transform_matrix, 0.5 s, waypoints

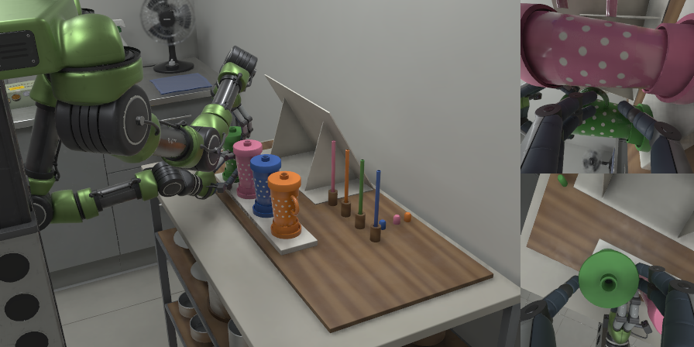R 509 348 1076, 14 8 -99, 52 -86 0, 73, tips 0 -44 145, 12 46 147, -12 46 147. L 491 292 997, 93 33 14, 13 4 -99, 29, tips 0 24 146, 12 -22 147, -12 -23 147. Base. Camera -38 -1155 1698, 35 83 -43, 91 -40 -4
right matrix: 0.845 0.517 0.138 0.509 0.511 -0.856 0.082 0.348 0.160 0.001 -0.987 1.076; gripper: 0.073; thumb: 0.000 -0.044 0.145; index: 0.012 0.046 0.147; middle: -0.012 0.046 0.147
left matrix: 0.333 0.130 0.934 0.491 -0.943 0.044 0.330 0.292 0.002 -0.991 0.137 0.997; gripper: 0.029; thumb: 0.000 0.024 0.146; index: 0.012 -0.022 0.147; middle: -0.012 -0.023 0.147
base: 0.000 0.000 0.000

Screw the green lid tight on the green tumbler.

right matrix: 0.979 -0.113 0.168 0.508 -0.112 -0.994 -0.011 0.350 0.168 -0.008 -0.986 1.076; gripper: 0.059; thumb: 0.000 -0.031 0.144; index: 0.012 0.034 0.146; middle: -0.012 0.033 0.146
left matrix: 0.334 0.130 0.934 0.491 -0.943 0.044 0.331 0.292 0.002 -0.991 0.137 0.997; gripper: 0.030; index: 0.012 -0.023 0.147
